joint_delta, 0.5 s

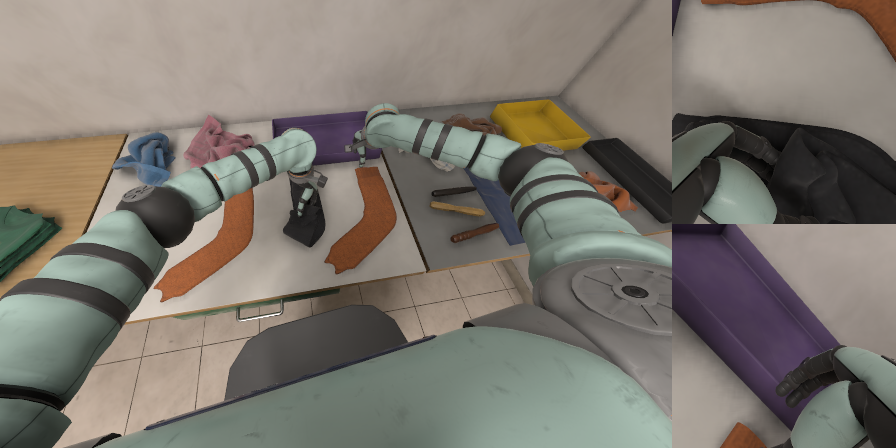R joints 58 52 -59 88 62 -73 79, 598 -237 901, 0 0 -100, 100 -8 0, 49, tips 13 9 104, 18 70 105, 3 70 106. L joints 77 8 -72 53 102 -97 50, 472 -36 857, -48 39 -79, -61 50 62, 35, tips 13 -15 104, 18 -63 106, 3 -64 105. Torso joints 285. Base. Head -15 55. Camera 106 -20 1397, 48 -15 -86, -26 -97 2

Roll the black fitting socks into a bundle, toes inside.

R500500500500500500500499t500500500i500500500m500500500 L520487514468512491486501t500501500i500500500 B500500500
